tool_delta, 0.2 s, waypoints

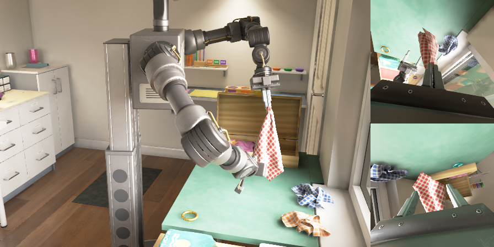R 272 603 1292, 36 46 81, -92 0 40, 70. L 338 390 1451, 12 92 -38, 99 -12 2, 2. Base. Camera 742, 0 31 95, 100 -1 0

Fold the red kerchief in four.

R497512506510499504500 L499502500503500484501 B500500500
